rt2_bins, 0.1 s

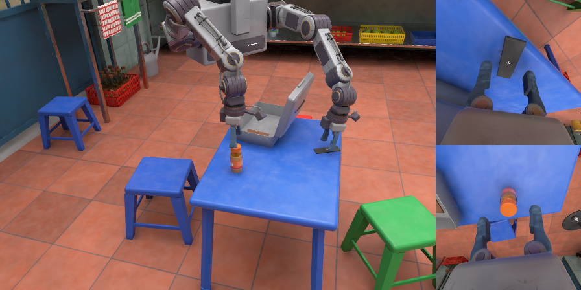R 408 -229 592, 0 0 -100, 73 -69 0, 68. L 495 101 495, -8 -16 -98, 92 -40 -1, 54. Base. Camera 1209 -739 1178, -74 41 -54, 51 86 -5

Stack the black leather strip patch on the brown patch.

0 128 128 128 128 128 128 14 128 128 128 128 128 128 64 128 128 128
